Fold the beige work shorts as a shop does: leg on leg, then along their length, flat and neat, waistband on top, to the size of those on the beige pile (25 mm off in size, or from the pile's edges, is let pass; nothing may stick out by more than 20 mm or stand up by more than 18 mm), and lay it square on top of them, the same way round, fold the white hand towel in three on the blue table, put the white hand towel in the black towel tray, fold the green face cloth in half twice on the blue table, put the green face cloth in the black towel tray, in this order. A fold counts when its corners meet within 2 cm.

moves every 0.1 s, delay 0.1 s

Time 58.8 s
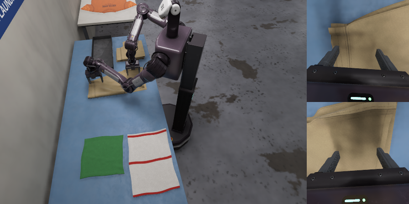C553 R455768528500600501598500517090e479660587 L379767502500600500598500518088e457733464

R506511489e494509492 L502511489
R504511493 L502512493
R503509497 L501508497
R502507499 L501505500
R501505500 L501503502
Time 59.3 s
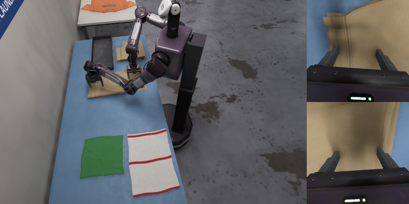C553 R457774524500600500598500517090e476664583 L379773497500600500598500518088e460736462

R501504500 L501502502
L501501502
R501501501 L501500502
R502500501 L501499502
R503500501 L501499502
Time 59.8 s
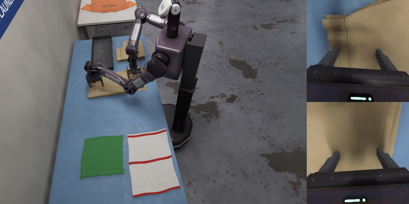C553 R457776524500600500598500517090e476665583 L379774498500600500598500518088e460735463

R504499502 L501499502
R505500503 L501499502
R505500503 L501499503
R506500503 L501499503
R507499503 L500499503
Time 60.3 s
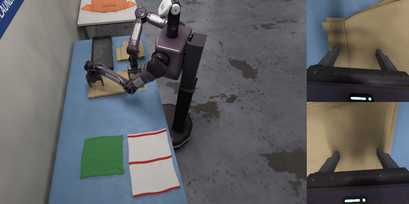C553 R459776525500600500598500517090e476665584 L379774500500600500598500518088e459735463

R507500503 L500499503
R505500502
hold
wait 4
R501500501 L502499501
hold
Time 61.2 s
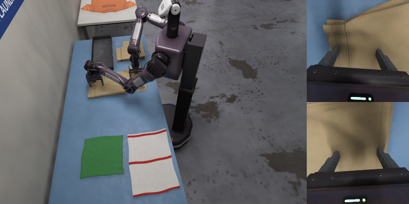C553 R461776526500600500598500517090e477665585 L379774500500600500598500518088e459735464

hold
hold
R501498503 L500499502
R501496505 L500499505500500501500
R501497508501499500500 L500498507
R500498511502499500500 L501499507
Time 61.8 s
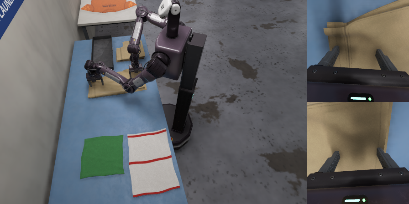C553 R461775527500600500598500518090e478665586 L379774502500600500598500518088e459734465

R498499516503500500500 L500499507
R497499521503500501500 L500499507
R497500523503500501500 L500499508
R498500522503500501500 L500499508
R498500519503500501500e504495504 L499499508
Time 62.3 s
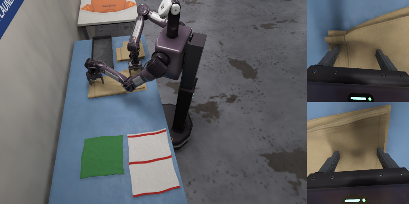C553 R459775536499600505598500518090e480663590 L378774506500600500598500518088e458733467

R499499515 L499500507
R499499513502500500500 L500500507
R499499513 L500499507
R499499512501500500500 L500499507
R500500512501500501500 L500500507
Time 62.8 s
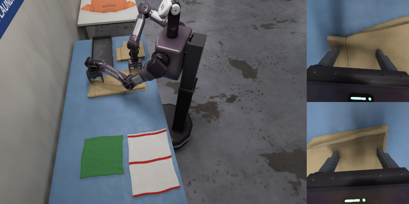C553 R458775546499600509598499518090e483661593 L377774510500600500598500518088e457731470

R500500511 L500500506
R500499511501500500500 L500499506500500500503
R500499510 L500499505500500500503
R499499510e504503506 L500499504
R500500509e505507509 L501499503500500500503
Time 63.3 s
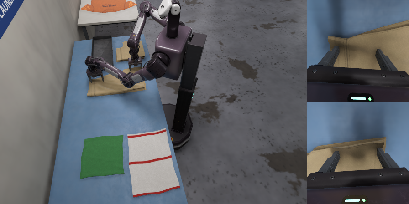C553 R457775552499599510598500518090e485660597 L377775514500600500598500518091e456729473

R501500509e506508510 L501499503500500500497
R500500509e505505507 L500499503
R500500509e504502505 L500499503
R500499509e505503507 L500499504
R499499510e506505508 L501499505
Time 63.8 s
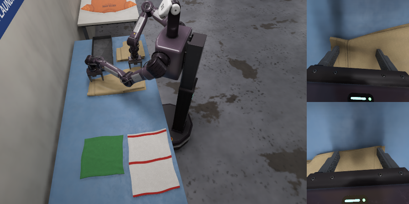C553 R457775557499600510598500518090e489662601 L376774516500600500598500518088e455727474

R499499513e508508510 L500498507
R498497514e508506509 L499497509500500500503
R497496516 L498496513
R498496516 L499496514
R499497510 L500496508
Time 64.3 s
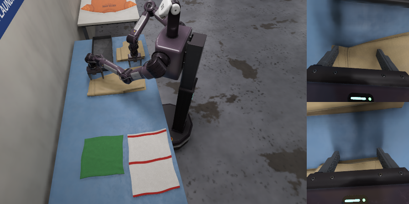C553 R455774565499600510598500518090e493664607 L375774522500600500598500518091e454724478

L501498501
hold
hold
R501499499
hold
hold
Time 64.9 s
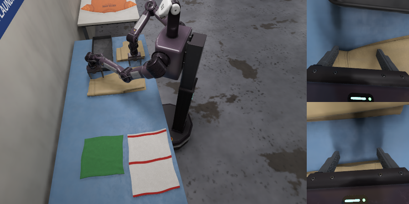C553 R455773567499599510598500518090e495663608 L375773523500600500598500518091e453722479

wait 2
L501499498
R500499498
L501499498
hold
R501499499
hold
R501497499 L501496498
R501490499e498492499 L501490498e499491499
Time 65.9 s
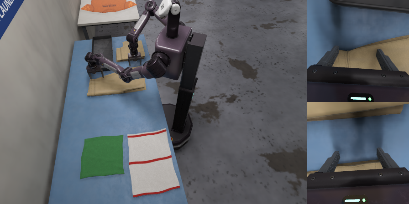C553 R455773567499599510598500518090e495663608 L375773523500600500598500518091e453722479

R501482499e498483499 L501482499e499482500
R501477499e499479499 L501476499e499476502
R501476499e499480500 L502475499e498476502
R501477500e499481499 L501477499e498476502
R501484500e497483498 L501484498e499477502
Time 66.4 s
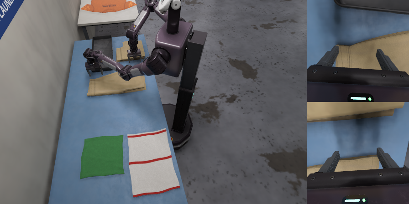C553 R455765567498599510598500518090e495654608 L375765523500600500598500518091e453715478

R501493499 L501492498e499484503
Le499493503
hold
R500498500
hold
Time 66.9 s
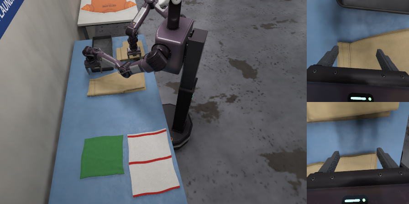C553 R455760567499600510598500518090e495650608 L375759523500600500598500518091e453709479

hold
B497496506
B492487519
B486477533
B481468546
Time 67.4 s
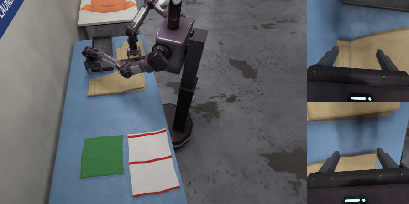C553 R455760566499599510598499521090e494650608 L376760520500600500598500520091e456709478

B477461556
B474455564
B472452569
B472450572
B472451571
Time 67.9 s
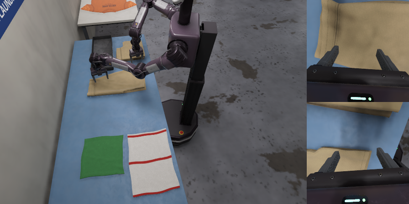C553 R460759563496599509592500539090e489650613 L391759503500600500592500539091e480709477

B474454567
B476459560
B480465550
B484473539
B489483526
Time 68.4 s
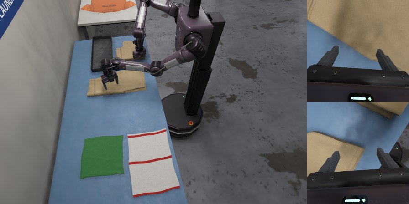C553 R467759561494600508578500562090e482650616 L417759485500600500578500562091e506709482

B495493512
hold
L501500498
hold
hold
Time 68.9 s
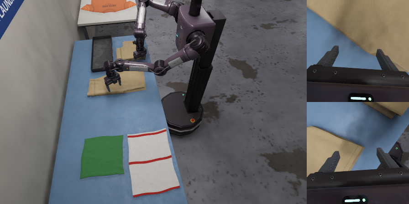C553 R467760560494599508575499566090e481650616 L421760481500600500575500566091e511709484

hold
hold
hold
hold
hold
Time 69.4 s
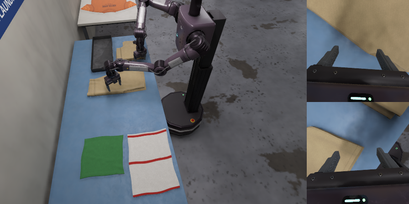C553 R468759561494599508575500566090e481650616 L421759482500600500575500566091e511709484

R493499496500502500500 L503499502500502500497
R485499492499505500500 L505500503500505500500
R480500489499507500500 L506502504500506500500
R477501488499507499497 L506502504500507500500
R474502486498508499500 L506502505500508500500
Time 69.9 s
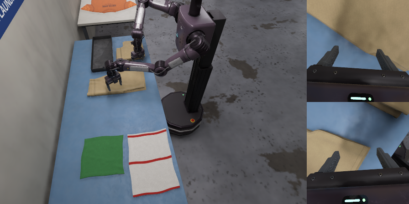C553 R462760558494600507579500561090e480651613 L422760483500600499579500561091e512711484

R472502485498510500495 L506502506500509500497
R472502485498511500500 L507504506500510500500
R472503485498511500500e495509476 L507505506501511500500
R472504485498511499500e496508477 L507505506501511500500
R473505486498512499497 L506505506500511500496
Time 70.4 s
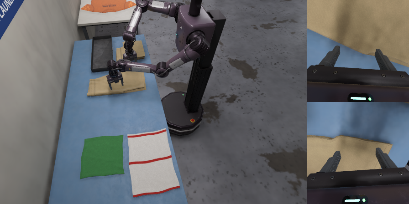C553 R446761550497600505589500545085e477655604 L425762486500600500589500546085e515714485

R475506487498512500500 L506506505500512500500
R478506488497512500500 L506507504500512500500
R482506490498511500500 L505507504500510500500
R484507491499509500497 L504506503500509500497
R487508492499507500500 L504508503500507500500
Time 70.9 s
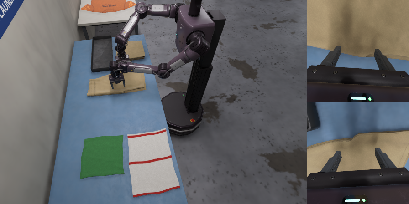C553 R432765543500600501597500524082e476662593 L427766489500600500597500526081e518717485

R488508494499504500500 L504509502500505500500
R490509495500503501500 L503508502500504500500
R492510496500503501500 L503507502500503500500
R495509497500502500500 L503507502500503501500
R496508498500502500497 L502507501500503501497
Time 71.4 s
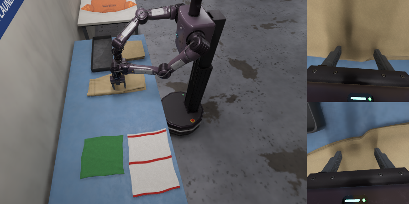C553 R425770539500600500599500515079e477668583 L429771490500600500599500516078e519718486

R498507498500502501500 L502506501500502500500
R499506499500502501500 L502505501
L502502500500501500500
L502500500
hold
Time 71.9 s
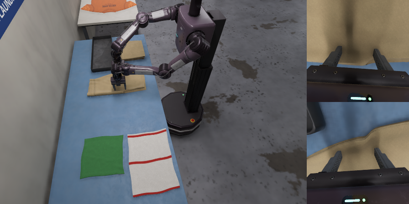C553 R423774538500600500599500512076e478672579 L429774491500600500599500512075e520719486

hold
L501499500
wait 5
R502499502
hold
hold
hold
R503500501 L502500500
R503502501 L502501500
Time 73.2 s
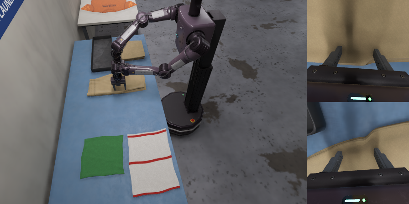C553 R423774538500600500599500512076e478672579 L429774491500600500599500512075e520719486

R502503501 L501502500
R502503500
R502503500 L501501500
R502504501
R502504501 L502501500
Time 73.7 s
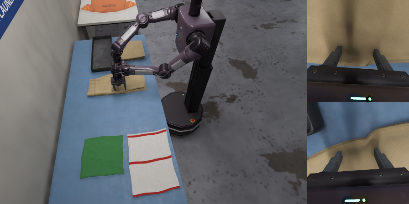C553 R423776538500600500599500512076e478673579 L429775491500600500599500512075e520719486

L501502500
L501503500
L501502500
L501503500
hold
hold
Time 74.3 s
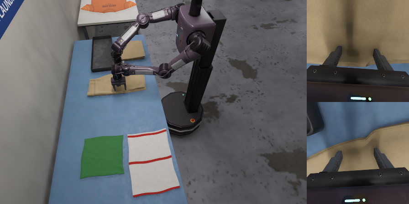C553 R423776538500600500599500512076e478673578 L429776491500600500599500512075e520718486

hold
R502503501500500500492 L501503500500500500493
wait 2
L501503500500500500504
hold
R502503501500500500503
R503503501500500500497 L502503500500500500496
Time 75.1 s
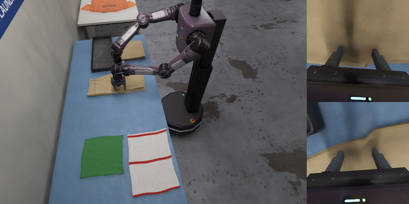C553 R423776538500600500599500512068e478673578 L429776491500600500599500512069e519718486

hold
L502503500500500500495
hold
hold
R502503501 L502504499
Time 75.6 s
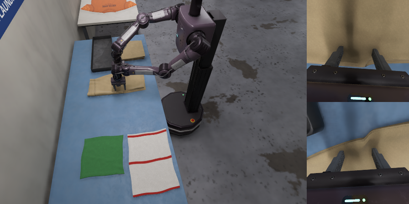C553 R423776538500600500599500512066e478673579 L429776491500600500599500512065e520718486

R502503501500500500492 L502504499500500500494
L502503500
hold
hold
R502503501500500500496 L502504500500500500494
hold
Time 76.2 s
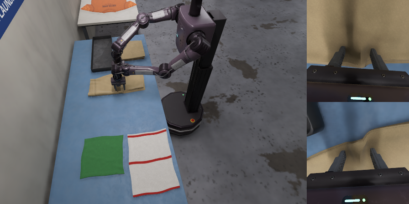C553 R423776539500600500599500512059e478673579 L429776491499600500599501512060e520718486

hold
L502503499
R502503501501500500493 L502503499500500499495
hold
L502504500
hold
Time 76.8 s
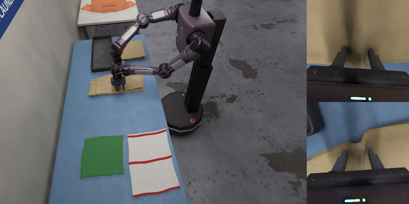C553 R423776539500600500599500512049e478673578 L429776491500600500599500512050e519718486

R503504501500500500495 L502503500500500500494
hold
L502504499
hold
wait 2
R502503500500500500495 L502504500500499500494
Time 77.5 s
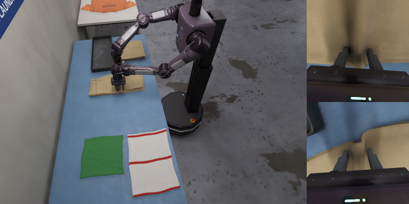C553 R423776539499600500599501512045e478673579 L429776491500600500599500512045e520718487

hold
R503504501500500500495
L502503499
hold
hold
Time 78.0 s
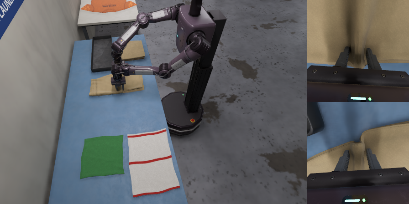C553 R423776539499600500599501512040e478673579 L429776491499600500599501512040e520718487

R502504501500500499493 L502504500500500500495
hold
R503503501
hold
R502504501500500500495 L502503499500500499493
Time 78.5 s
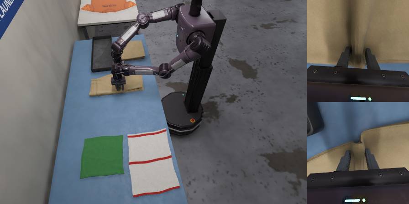C553 R423776539500600500599500512034e478673578 L429776491499600500599501512036e520718487

hold
hold
hold
R503503501501500500492 L502504499500500500495
hold
R502504500
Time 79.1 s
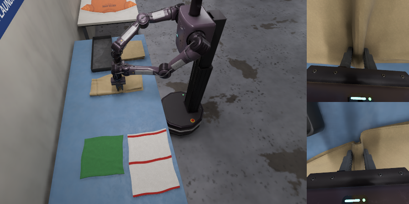C553 R423776539500600500599500512024e478673578 L429776491499600500599501512026e520718487

hold
R503504501500500500495 L502504499500500499493
hold
R502503501 L502503500
hold
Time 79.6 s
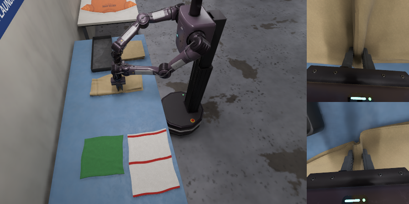C553 R423776539500600500599500512021e478673578 L429776491500600500599500512020e519718487

R502503501500500500493 L502504499500500500493
hold
R502503501500500500492
R502503501500500500492
L502504499500499500491
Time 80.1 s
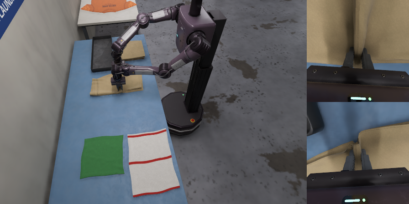C553 R423776539500600500599500512014e478673579 L429776491500600500599500512017e519718487

L502504500500499500491
R502502501
R501502501500500500504
R501503500500500500490 L502503499500500499492
hold
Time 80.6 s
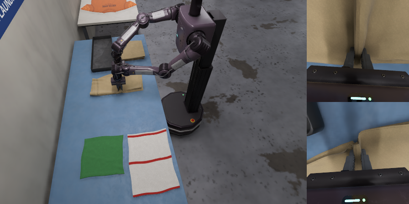C553 R423776538500600500599500512014e478673579 L429776491499600500599501512015e520718487

L502504500
hold
R502503501
hold
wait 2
R502498501 L502500499
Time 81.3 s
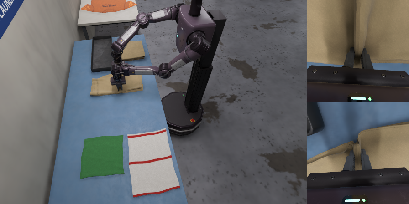C553 R423776538499600500599501512013e478673579 L429776491500600500599500512015e519718487

R502494501 L502495499
R501489501 L502489500
R502484501 L502485500
R502481501500500500500 L502482500500501500500
R503480500 L502480500
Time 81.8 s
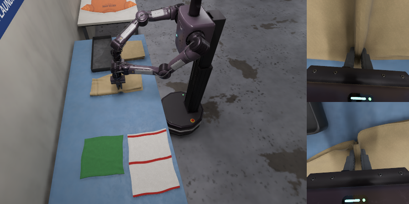C553 R423771538500600500599500512013e477670581 L429771491500600500599500512014e520719486

R501479500 L501479499500500501500
R501479501500500502500 L501479499500500503500
R501479501500500503500 L501479500500500504500
R501479501500500504500 L501478500499500504500
R501479500500500504500 L501479499499500503500
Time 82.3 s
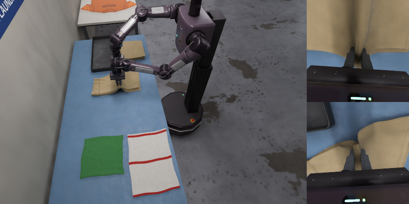C553 R423760538497600500599503512013e476663586 L429760491496600500599504512014e521720485

R500480500499500504500 L500480499499500503500
R500483500500500503500 L500482500500500504500
R500484500500500503500 L500484500500500503500
R501486500500500503500 L501486499500500502494
R501488500500500502500 L501489499500500502494
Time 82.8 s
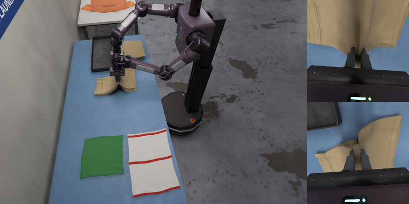C553 R422750538490599499599510512013e476657591 L428750490490599499599510512011e521720484

R502494501500500501500 L502494500499500501494
hold
R501499500
hold
hold
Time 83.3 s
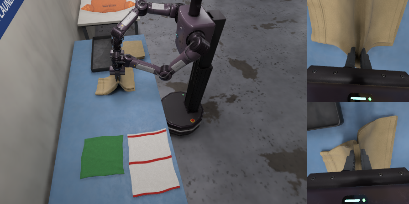C553 R422748538489599499599511512013e476655593 L428748491489599498599512512011e521720483

hold
L501499500500500501500
hold
hold
R501495500500500502500e500497497 L501494499500499501500
R500490500499500503500e501492502 L500489499500499502500
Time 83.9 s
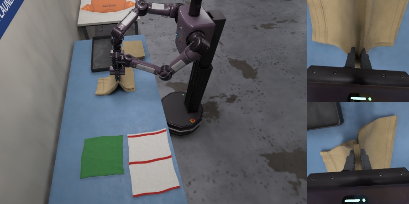C553 R422748538488599499599512512013e476655592 L428748490488599498599512512011e521720483

R500486500499499503500 L500486500500500503500
R500485501500499503500 L500485500499500503500
R498482500500500504500 L499482499499500504500
R498481500499500504500 L498480499500499505500
R497479500499499505500 L497479499500499505500
